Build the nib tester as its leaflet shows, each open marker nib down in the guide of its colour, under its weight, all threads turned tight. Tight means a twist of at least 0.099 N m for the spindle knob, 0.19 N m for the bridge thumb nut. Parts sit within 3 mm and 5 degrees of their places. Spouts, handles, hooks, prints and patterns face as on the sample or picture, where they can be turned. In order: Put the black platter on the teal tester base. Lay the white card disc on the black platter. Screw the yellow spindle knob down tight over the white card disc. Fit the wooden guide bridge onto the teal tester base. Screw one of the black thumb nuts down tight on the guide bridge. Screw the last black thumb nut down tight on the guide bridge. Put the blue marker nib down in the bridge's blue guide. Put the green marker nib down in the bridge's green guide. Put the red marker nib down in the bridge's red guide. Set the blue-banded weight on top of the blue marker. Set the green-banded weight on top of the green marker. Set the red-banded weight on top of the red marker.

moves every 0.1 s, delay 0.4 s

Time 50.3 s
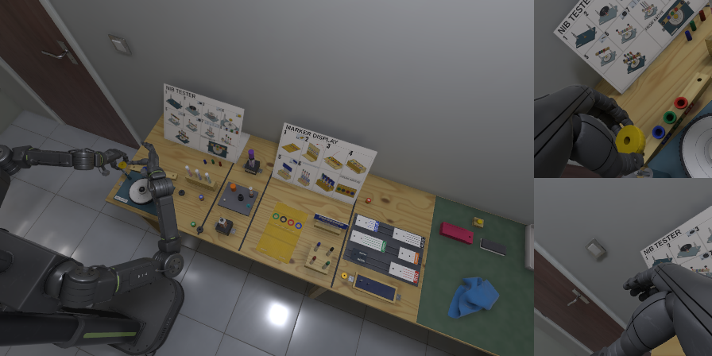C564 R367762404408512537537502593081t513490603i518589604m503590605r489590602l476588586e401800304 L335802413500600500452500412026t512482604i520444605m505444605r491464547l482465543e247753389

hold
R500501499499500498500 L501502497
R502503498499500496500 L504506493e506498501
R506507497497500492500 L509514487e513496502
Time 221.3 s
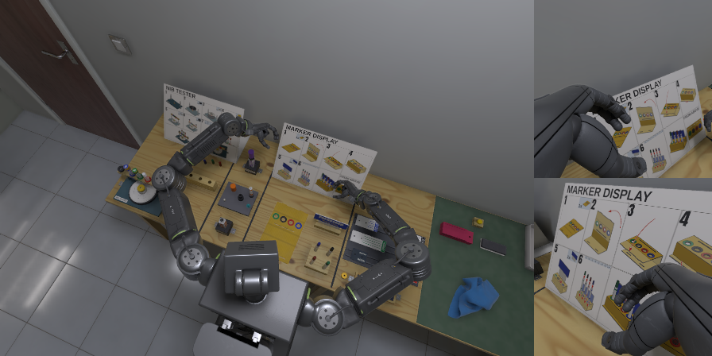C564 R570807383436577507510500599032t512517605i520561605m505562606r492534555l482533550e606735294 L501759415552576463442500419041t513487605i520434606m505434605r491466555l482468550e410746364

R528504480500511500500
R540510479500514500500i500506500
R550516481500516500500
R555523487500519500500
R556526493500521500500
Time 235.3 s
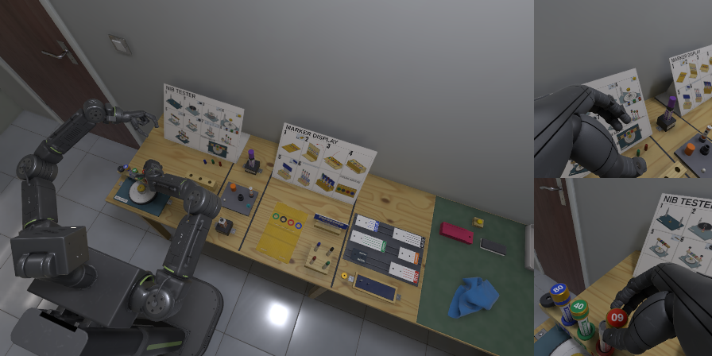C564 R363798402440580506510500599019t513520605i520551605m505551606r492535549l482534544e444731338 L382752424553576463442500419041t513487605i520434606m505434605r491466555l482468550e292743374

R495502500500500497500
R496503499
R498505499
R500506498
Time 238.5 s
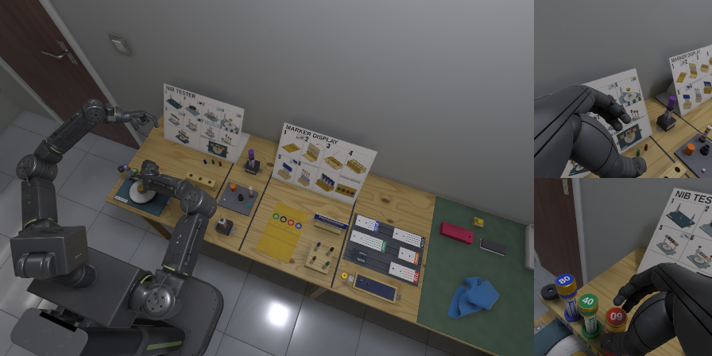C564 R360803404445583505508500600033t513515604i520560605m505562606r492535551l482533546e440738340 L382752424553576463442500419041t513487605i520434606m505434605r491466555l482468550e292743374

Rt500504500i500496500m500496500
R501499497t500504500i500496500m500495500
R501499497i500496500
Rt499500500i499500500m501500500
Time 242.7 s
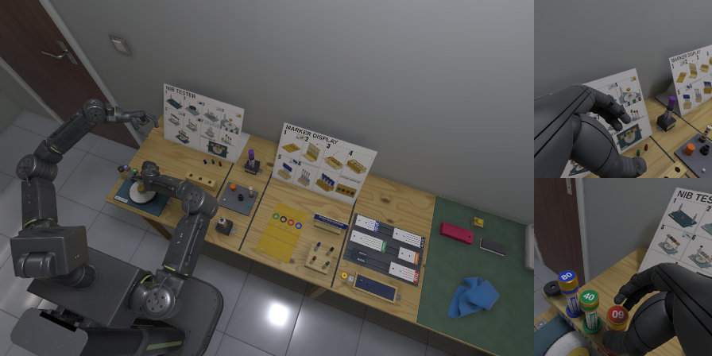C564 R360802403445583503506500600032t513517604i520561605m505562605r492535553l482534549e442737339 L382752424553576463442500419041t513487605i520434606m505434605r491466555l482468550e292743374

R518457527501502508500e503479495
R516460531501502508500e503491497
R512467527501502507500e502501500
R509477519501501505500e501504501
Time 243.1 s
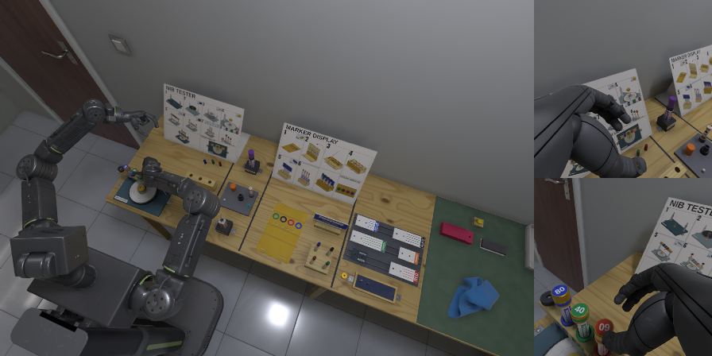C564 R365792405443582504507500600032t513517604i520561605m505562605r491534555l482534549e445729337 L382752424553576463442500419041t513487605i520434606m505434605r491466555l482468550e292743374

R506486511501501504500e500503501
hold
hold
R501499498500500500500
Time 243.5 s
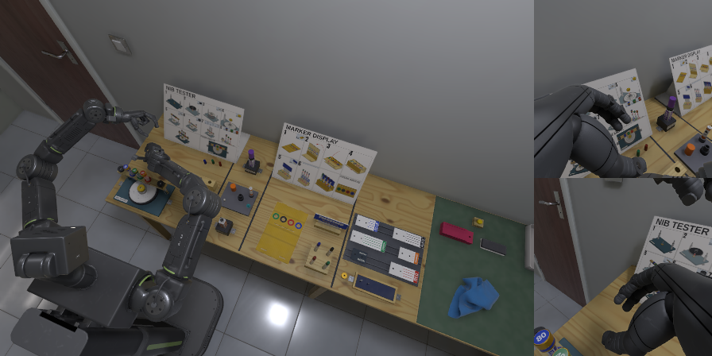C564 R369780415437577506509500600032t513517604i520561605m505562605r491534555l482534549e446727336 L382752424553576463442500419041t513487605i520434606m505434605r491466555l482468550e292743374

hold
R500499498
hold
R500499498
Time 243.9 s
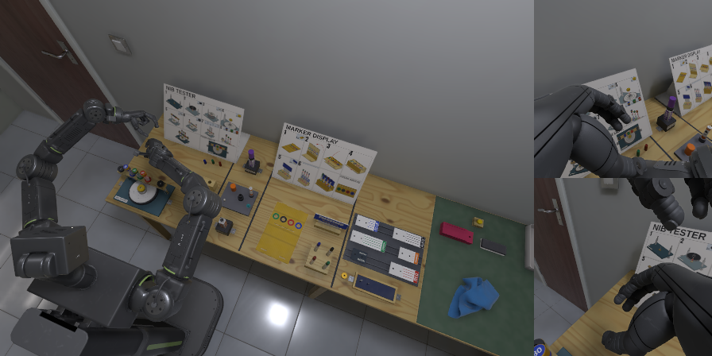C564 R370779416436576506510500600032t513517604i520561605m505562605r491534555l482534549e446727336 L382752424553576463442500419041t513487605i520434606m505434605r491466555l482468550e292743374

hold
hold
hold
hold
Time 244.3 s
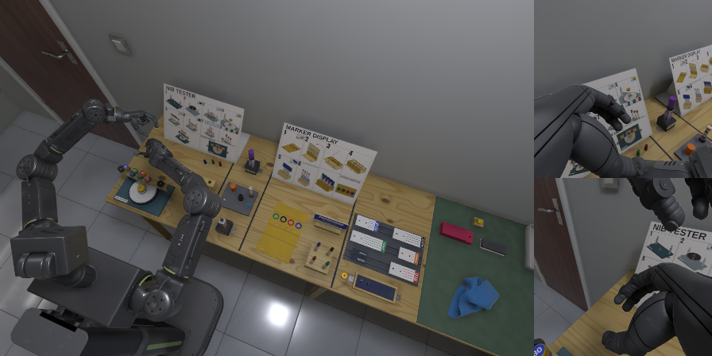C564 R370779416436576506509500600032t513517604i520561605m505562605r491534555l482534549e446727336 L382752424553576463442500419041t513487605i520434606m505434605r491466555l482468550e292743374

hold
hold
hold
hold
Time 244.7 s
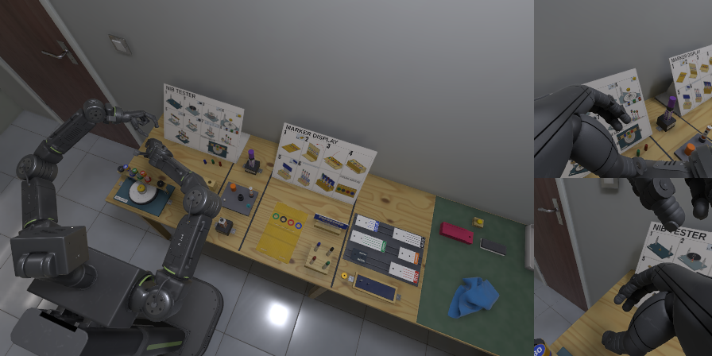C564 R370779416436576506509500600032t513517604i520561605m505562605r491534555l482534549e446727336 L382752424553576463442500419041t513487605i520434606m505434605r491466555l482468550e292743374

hold
hold
hold
hold
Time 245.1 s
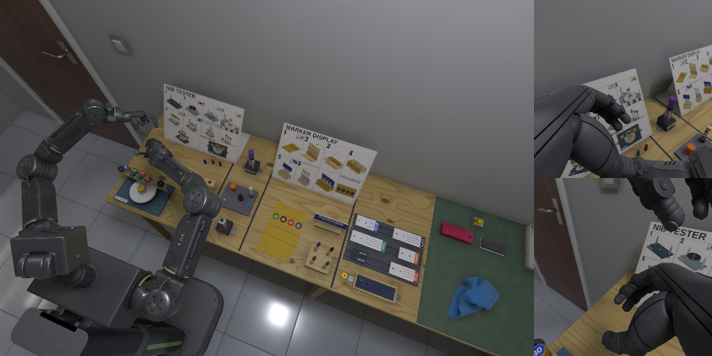C564 R370779416436576506509500600032t513517604i520561605m505562605r491534555l482534549e446727336 L382752424553576463442500419041t513487605i520434606m505434605r491466555l482468550e292743374

done
